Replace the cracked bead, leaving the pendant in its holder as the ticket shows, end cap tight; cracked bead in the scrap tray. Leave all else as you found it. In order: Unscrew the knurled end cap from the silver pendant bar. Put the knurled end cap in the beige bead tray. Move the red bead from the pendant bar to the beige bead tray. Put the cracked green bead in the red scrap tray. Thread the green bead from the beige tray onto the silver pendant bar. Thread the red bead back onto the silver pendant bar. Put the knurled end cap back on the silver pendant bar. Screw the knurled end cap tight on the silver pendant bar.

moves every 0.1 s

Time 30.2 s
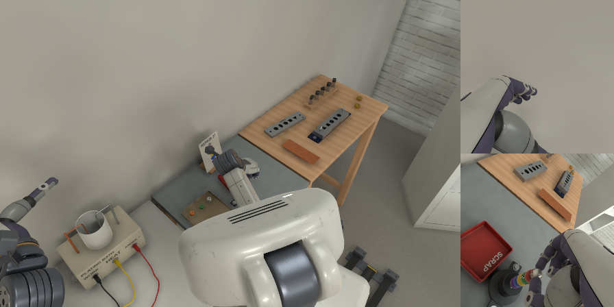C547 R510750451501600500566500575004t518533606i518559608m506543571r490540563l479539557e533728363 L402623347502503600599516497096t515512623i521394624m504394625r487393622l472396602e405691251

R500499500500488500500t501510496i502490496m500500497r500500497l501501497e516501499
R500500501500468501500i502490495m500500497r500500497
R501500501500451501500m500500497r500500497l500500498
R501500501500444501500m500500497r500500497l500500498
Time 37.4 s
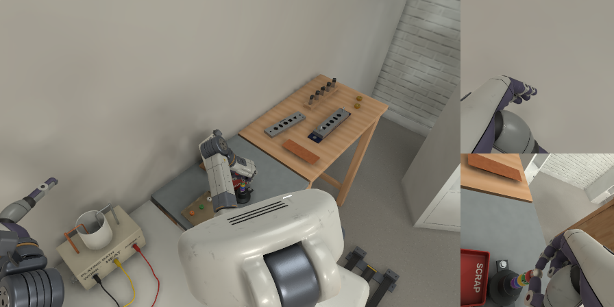C547 R510750450500600500597500523003t518533606i518559608m506543568r490540560l479540554e502719367 L401623347502503600599516497096t515512623i521394624m504394625r487393622l472396602e405691251

R501500501500442500500e541529466
R501500502500443500500m500500497r500501497l500501498e559526477
R501500502501443500500e587521492
R501500501500442500500e598511502
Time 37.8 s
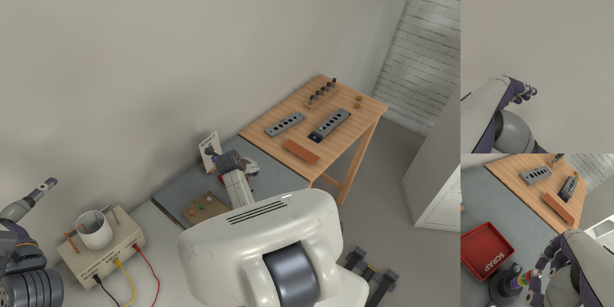C547 R510750451501600501554499584003t518533606i518559608m506543565r491541557l479541552e524729358 L401623347502503600599516497096t515512623i521394624m504394625r487393622l472396602e405691251

R501500501499442501500m500501498r499501499l500501499
R500500501499442501500e572493506
R499500502499443501500
R500500502500443501500m500501499r500501499
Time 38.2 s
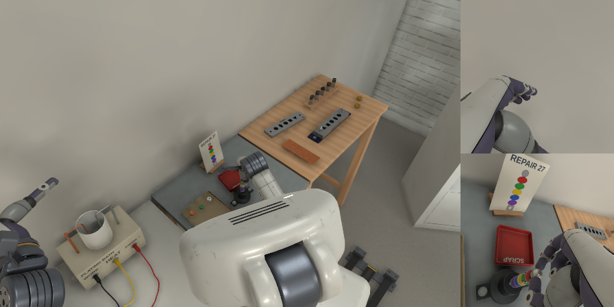C547 R510750451501600500477500597004t518533606i518559608m506545563r490542557l478541551e555727361 L402623347502503600599516497096t515512623i521394624m504394625r487393622l472396602e405691251

R500501502499443501500
R501501502499444501500
R501501502499443501500e534467535
R500501502499443501500
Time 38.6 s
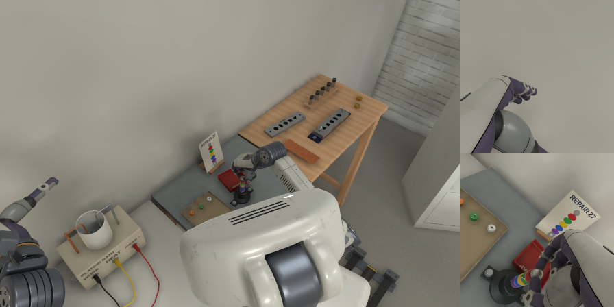C547 R509750451501600500416501554004t518533606i518559608m506545562r490543556l478541551e574716372 L402623347502503600599516497096t515512623i521394624m504394625r487393622l472396602e405691251

R499501502499443501500e505471541
R500501502499443501500
R500501501499443501500
R500500501499443500500
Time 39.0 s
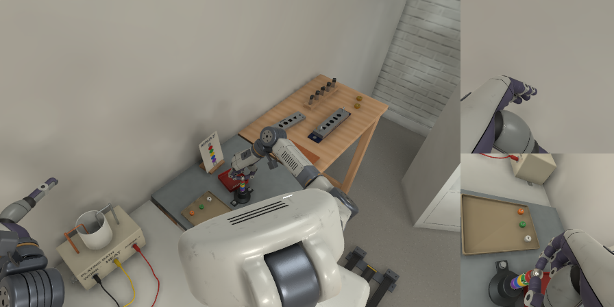C547 R509750451500600500402500479004t518533606i518559608m506545562r490543556l478541551e573705388 L402623347502503600599516497096t515512623i521394624m504394625r487393622l472396602e405691251

R500500501499443500500
R501500500499442500500
R501500500500442500500
R501500500500455500500
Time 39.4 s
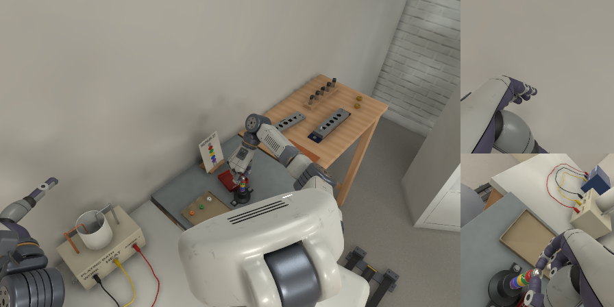C547 R509750451500600500445500417004t518533606i518559608m506545562r490543556l478541551e559695403 L402623347502503600599516497096t515512623i521394624m504394625r487393622l472396602e405691251

R501500501500475500500
hold
R501500500
hold
